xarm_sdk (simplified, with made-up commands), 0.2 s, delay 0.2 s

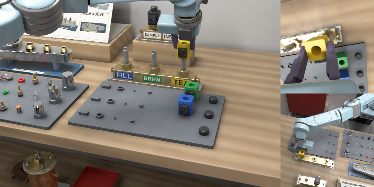R 672 -486 128, 43 0 -90, 2 -100 1, 33. Camera -237 -680 496, 82 31 -49, 34 -94 -3
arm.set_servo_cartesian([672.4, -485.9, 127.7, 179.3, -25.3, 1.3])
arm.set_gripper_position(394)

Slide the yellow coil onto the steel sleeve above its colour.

arm.set_servo_cartesian([672.3, -486.0, 100.4, 179.4, -25.3, 1.3])
arm.set_gripper_position(281)
